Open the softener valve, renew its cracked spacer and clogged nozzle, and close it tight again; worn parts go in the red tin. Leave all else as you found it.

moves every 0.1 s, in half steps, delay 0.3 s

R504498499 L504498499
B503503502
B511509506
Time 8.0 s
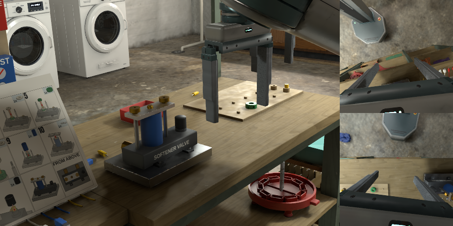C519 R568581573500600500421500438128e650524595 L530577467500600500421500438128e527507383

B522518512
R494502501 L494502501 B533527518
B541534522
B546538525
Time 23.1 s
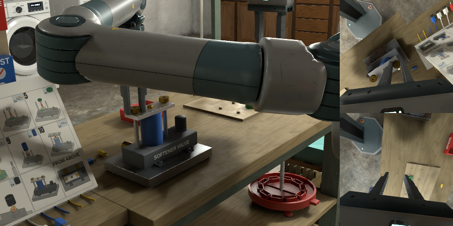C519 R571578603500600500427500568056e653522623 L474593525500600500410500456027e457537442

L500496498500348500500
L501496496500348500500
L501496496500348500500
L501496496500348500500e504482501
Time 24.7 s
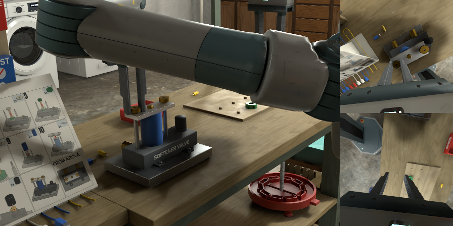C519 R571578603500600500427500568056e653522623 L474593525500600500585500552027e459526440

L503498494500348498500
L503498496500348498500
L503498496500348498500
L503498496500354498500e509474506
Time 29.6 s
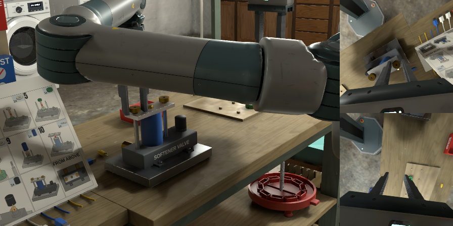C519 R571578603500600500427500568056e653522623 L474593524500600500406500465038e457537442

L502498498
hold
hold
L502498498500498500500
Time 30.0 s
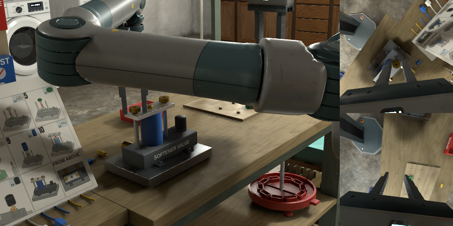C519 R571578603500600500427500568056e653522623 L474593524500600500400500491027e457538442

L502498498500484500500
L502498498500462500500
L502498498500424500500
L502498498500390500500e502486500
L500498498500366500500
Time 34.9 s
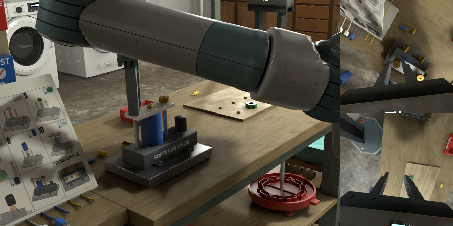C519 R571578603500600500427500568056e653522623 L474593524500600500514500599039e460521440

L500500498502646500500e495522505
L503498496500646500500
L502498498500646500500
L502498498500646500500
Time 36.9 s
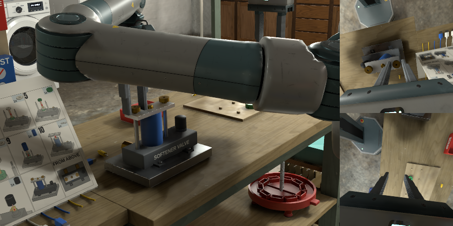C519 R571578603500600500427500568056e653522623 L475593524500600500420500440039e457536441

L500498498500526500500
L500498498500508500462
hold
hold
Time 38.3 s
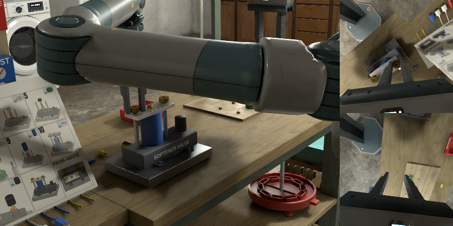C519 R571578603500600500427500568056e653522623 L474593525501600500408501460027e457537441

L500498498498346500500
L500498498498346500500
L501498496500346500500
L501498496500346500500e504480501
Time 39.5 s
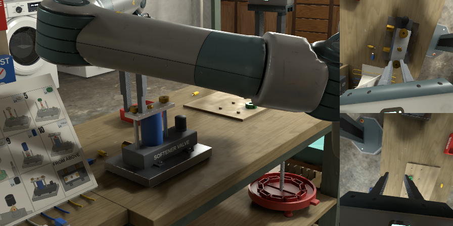C519 R571578603500600500427500568056e653522623 L474593525500600500596500471027e458529441

L503498494500346498500
L503498494500346498500
L503498494498346498500
L503498494498348498500e507476505
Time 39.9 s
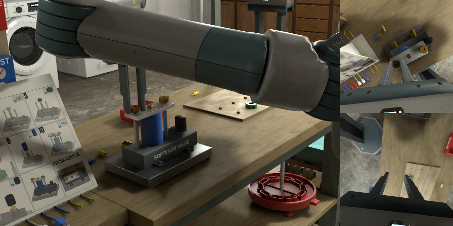C519 R571578603500600500427500568056e653522623 L474593525499600500586500551027e459525440

L503498496498348498500
L503498496500346500500
L503498496500346500500
L503498496500354500500e509474506
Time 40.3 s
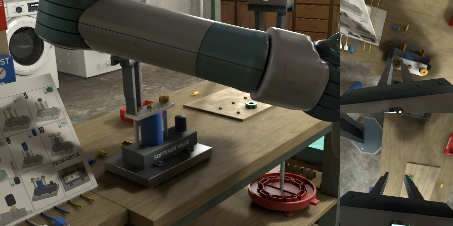C519 R571578603500600500427500568056e653522623 L474593525500600500521500598027e460522440

L503498496500392500500
hold
L503498496500472500500
hold
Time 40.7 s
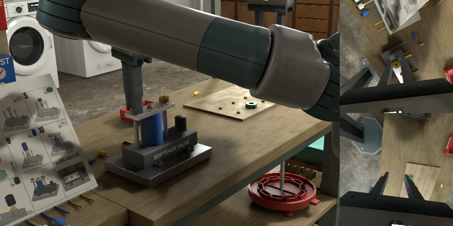C519 R571578603500600500427500568056e653522623 L474593525500600500443500582026e461518440

hold
hold
L503498496500500500512
hold
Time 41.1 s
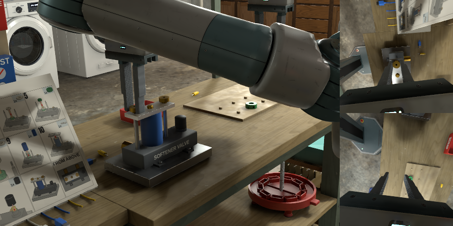C519 R571578603500600500427500568056e653522623 L474593525500600500423500564026e462516440

L502498498
hold
L500498500500508500500
L500498498500544500500
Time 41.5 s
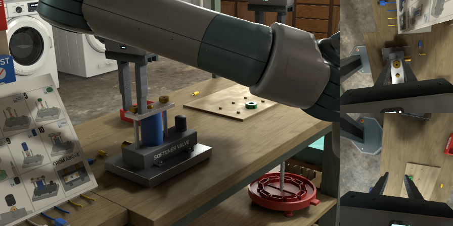C519 R571578603500600500427500568056e653522623 L474593524500600500423500563038e462516440

L500498498500586500500
L501500496500620500500
L500500498500638500500
L500500498500644500500e493524505
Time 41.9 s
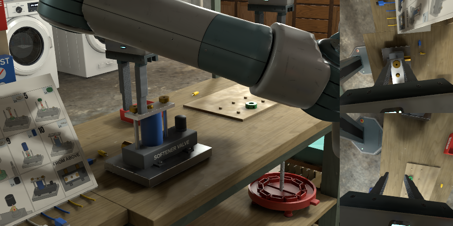C519 R571578603500600500427500568056e653522623 L474593525500600500426500567038e462516440

L502498498500646500500
L502498498500646500500
L502498498500646500500
L500498498500646500500
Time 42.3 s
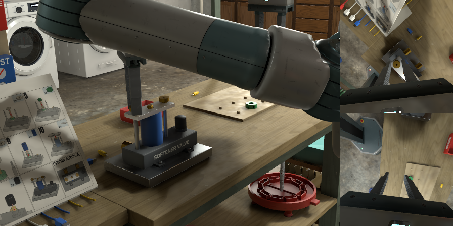C519 R571578603500600500427500568056e653522623 L474593524500600500484500599038e460520440

L500498498502646500500e495522505
L500498498502646500500
L503498496502646500500
L502498498500646500500
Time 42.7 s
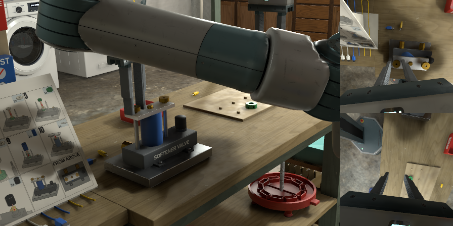C519 R571578603500600500427500568056e653522623 L474593525500600499559501581038e459524441

L500500498500646500500e495520503
L500500498500648500500
L500498498500648500500
L502498498500646500500
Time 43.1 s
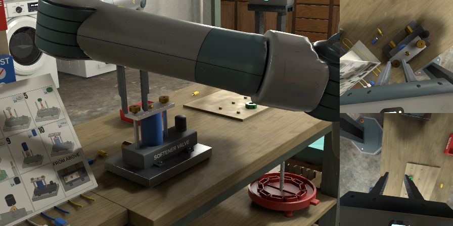C519 R571578603500600500427500568056e653522623 L475593524500600500599500516038e458527440

L502498498500646500500e497518506
L500498498500646500500
L500500498500646500500
L500500498500646500500
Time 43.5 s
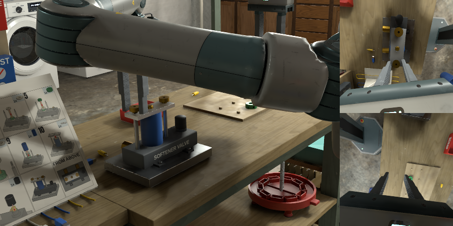C519 R571578603500600500427500568056e653522623 L474593524500600500581500441038e458530441

L500498498500646500500e497516506
L502498498500646500500
L502498498500646500500
L503498496500646500500
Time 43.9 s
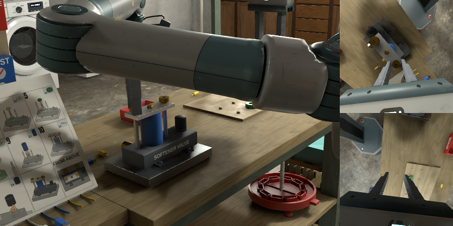C519 R571578603500600500427500568056e653522623 L474593525500600500516500401038e457533441

L503498496502646500500e499514506
L500498498502648500500
L500498498502640500500
L500498498500604502500
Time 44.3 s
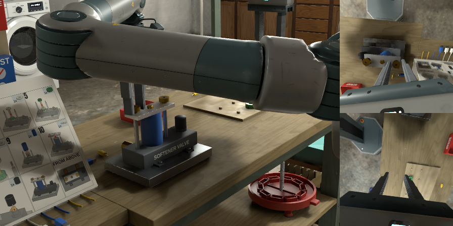C519 R571578603500600500427500568056e653522623 L474593525500600500441500419038e457535441

L500498498500560502500
hold
L502500498500508500462
hold
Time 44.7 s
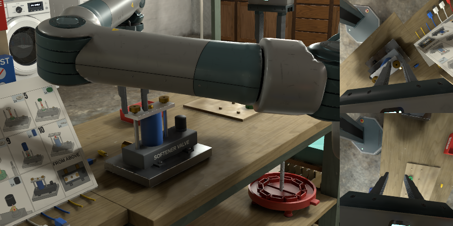C519 R571578603500600500427500568056e653522623 L474592524501600500402501480038e457538441

hold
hold
L502498498500498500500
L502498498500484500500
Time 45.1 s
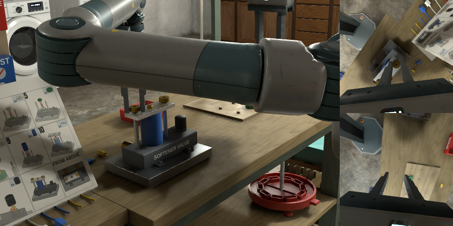C519 R571578603500600500427500568056e653522623 L474593524500600500400500491026e457538442

L502498498500462500500
L502498498500424500500e502488502
L502498498500390500500
L502498498500366500500
L500498498500354500500
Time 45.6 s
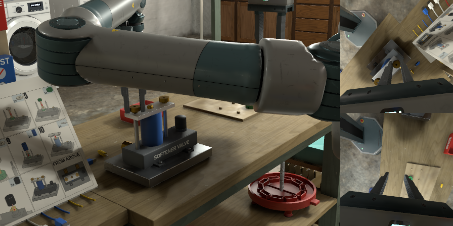C519 R571578603500600500427500568056e653522623 L474593525500600500402500480026e457538442

L500498498500348500500e502486498
L500498498500346500500
L500498498500346500500
L501498496500346500500e503482496
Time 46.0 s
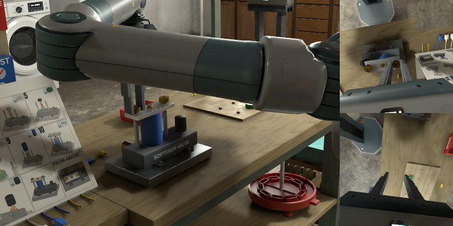C519 R571578603500600500427500568056e653522623 L474593525500600500438500422027e457536442

L501498496500348500500
L501498496500346500500
L501498496500346500500
L501498496500346500500e504480501
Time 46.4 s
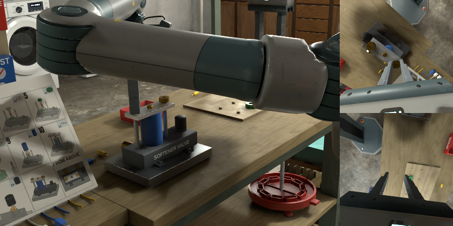C519 R571578603500600500427500568056e653522623 L475592525500600500515500401027e457533441

L501498496500346500500
L501498496500346500500
L501498494500346500500
L501498494500346500500e506478501
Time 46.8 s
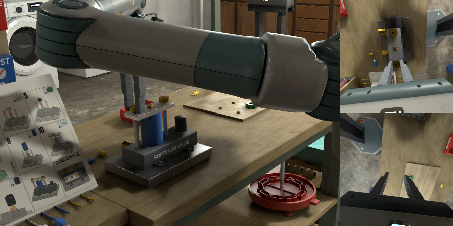C519 R571578603500600500427500568056e653522623 L474592525500600500583500444026e458530441

L501498494500348500500
L503498494500348500500
L503498494500348500500
L503498494500346498500e507474503
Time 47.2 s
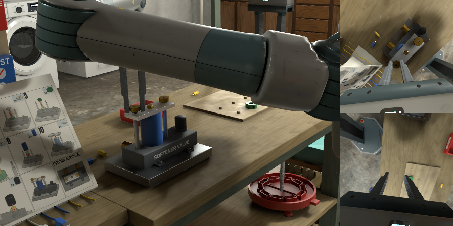C519 R571578603500600500427500568056e653522623 L474592525500600500597500523026e458527440

L503498494500346498500
L503498494498346498500
L503498496498346498500
L501498496498346500500
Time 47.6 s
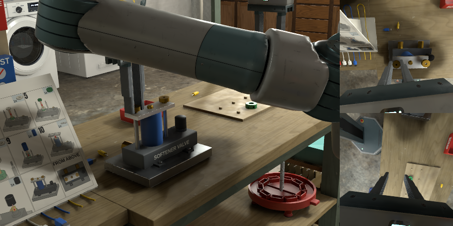C519 R571578603500600500427500568056e653522623 L474592525500600500550500587026e459524440

L501498496498346500500e509474506
L501498496498354500500
L501498496498392500500
hold
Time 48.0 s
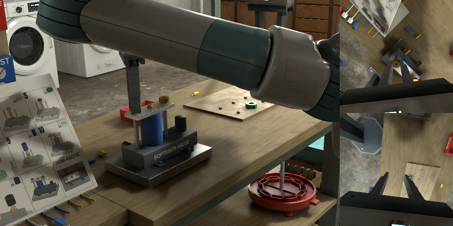C519 R571578603500600500427500568056e653522623 L474592525500600500470500596025e461520440

hold
L501498496500490500500
hold
hold
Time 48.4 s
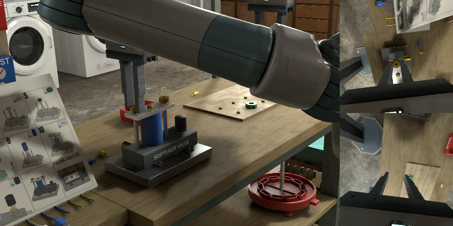C519 R571578603500600500427500568056e653522623 L474592525500600500425500566025e462516440

hold
L501498496498502500513
hold
hold
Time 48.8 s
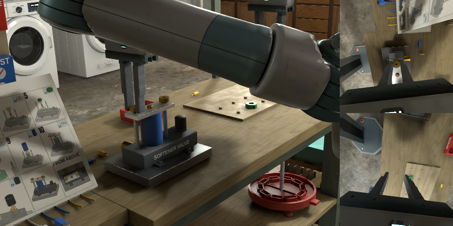C519 R571578603500600500427500568056e653522623 L474592525500600500423500563025e462516440

L501500496500500500500
L502500498500506500500
L502498498500544500500
L502498498500586500500
L500498498500620500500e492522500
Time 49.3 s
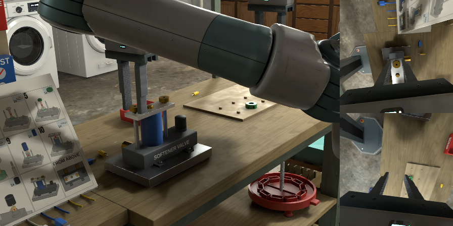C519 R571578603500600500427500568056e653522623 L474592524500600499423500564038e462516441

L500498498502638500500
L500498498502644500500
L500498498500646500500
L502500498500646500500e493524505
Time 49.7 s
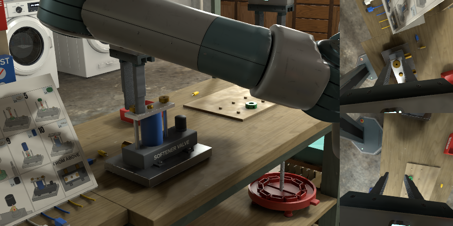C519 R571578603500600500427500568056e653522623 L474592525500600499449501586038e461518441

L500498498500646500500
L500498498500646500500
L500498498500646500500
L500498498500646500500e495522505
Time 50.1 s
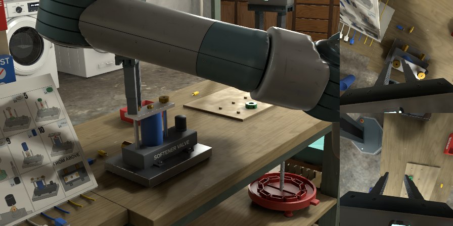C519 R571578603500600500427500568056e653522623 L474592525500600500524500597038e460522440

L503500496500646500500
L502498498502646500500
L503500496502646500500
L500498498500646500500e495520503
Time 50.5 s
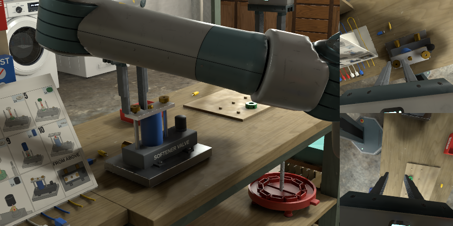C519 R571578603500600500427500568056e653522623 L474592525500600499585500552038e459525441

L500498498500646500500
L500498498500646500500
L502500498500646500500e497518506
L502498498500646500500
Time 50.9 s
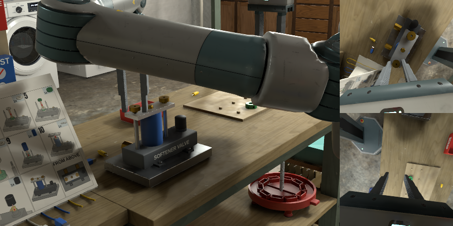C519 R571578603500600500427500568056e653522623 L474592524500600500597500477038e458529440

L502500498500640500500
L502498498500604500500
L500498498
L500498498500526500500
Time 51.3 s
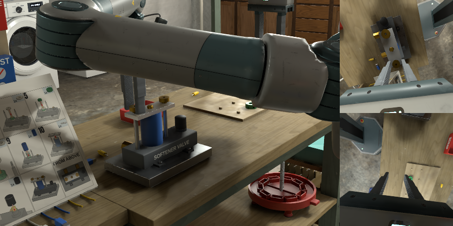C519 R571578603500600500427500568056e653522623 L474592524500600500553500415038e458531441

L500498498500508500462
hold
hold
hold
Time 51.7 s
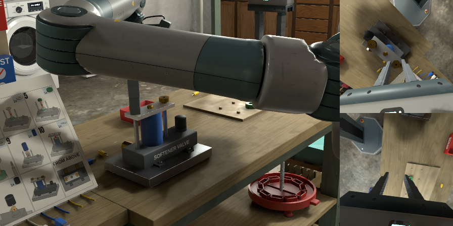C519 R571578603500600500427500568056e653522623 L474592525500600500511500401038e457533441

L503498496500498500500
L503496496500484500500
L503494496500462500500
L503492496500426500500e503486505
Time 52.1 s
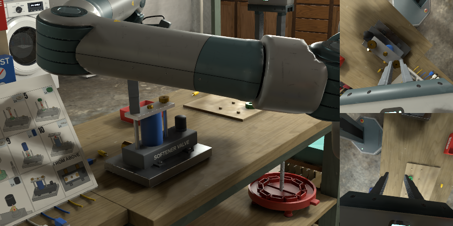C519 R571578603500600500427500568056e653522623 L474592525500600500510500400025e457533441

L503492496500392500500e504480501
L501492496500366500500e504478501
L501492496500354500500e504480501
L501492496500348500500e505478505
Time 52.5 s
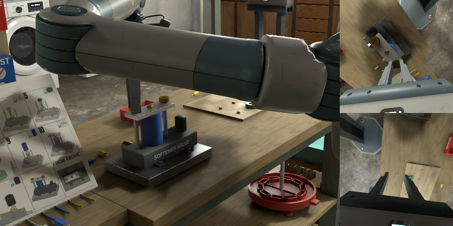C519 R571578603500600500427500568056e653522623 L474592525500600500532500405025e457533441

L501492496500348500500e506478503
L503492496500348500500e506478503
L503492496500348500500e506478503
L503492496500346500500e506478503
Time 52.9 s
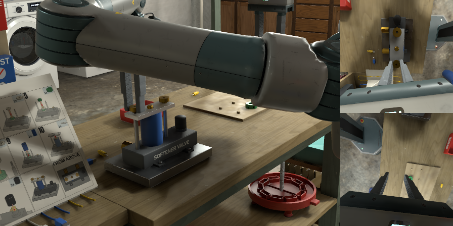C519 R571578603500600500427500568056e653522623 L474592525500600500588500453025e458530440

L503494496500346500500e506478503
L503494496500346500500
L503494496500348498500
L503494496500348498500e507476503
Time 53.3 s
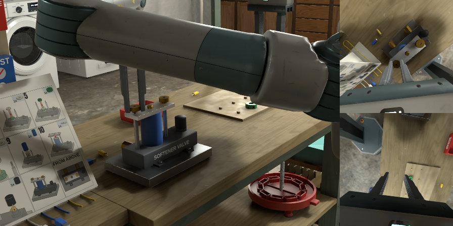C519 R571578603500600500427500568056e653522623 L474592525500600500595500532025e459526440

L503494496500346498500
L503494496500346498500
L503494496500346498500
L503494496500348498500e509472504
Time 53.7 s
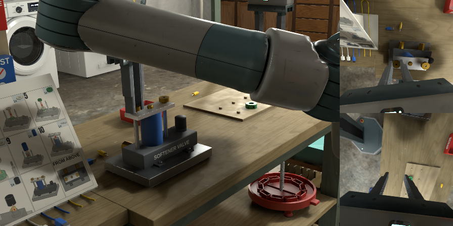C519 R571578603500600500427500568056e653522623 L474592525500600500542500591025e460523440

L503494496500354500500
L503494496500392500500
L503494496500436500500
hold
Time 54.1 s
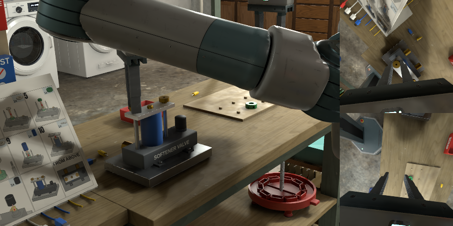C519 R571578603500600500427500568056e653522623 L474592525500600500463500593025e461519440

hold
hold
hold
hold
